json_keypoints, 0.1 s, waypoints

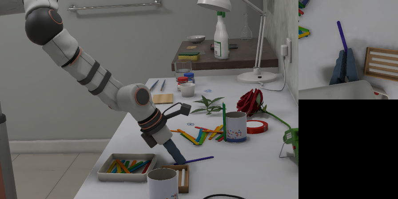R 239 -510 16, 48 -18 -86, -35 -94 0, 8. Camera -521 -1447 500, 57 78 -26, 80 -60 -7
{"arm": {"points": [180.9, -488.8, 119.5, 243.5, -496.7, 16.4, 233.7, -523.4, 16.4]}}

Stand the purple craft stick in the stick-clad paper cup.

{"arm": {"points": [190.8, -488.4, 148.1, 253.5, -497.0, 45.3, 244.5, -521.4, 45.2]}}
